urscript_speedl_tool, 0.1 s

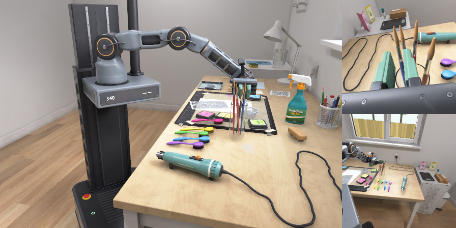R 282 261 936, -23 8 -97, -97 0 23, 17. Camera 453, 0 35 94, 100 0 0

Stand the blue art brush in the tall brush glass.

speedl(in_tool([-0.004, 0.004, -0.020, 0.00, 0.00, 0.00]), a=5)
rq_move(208)
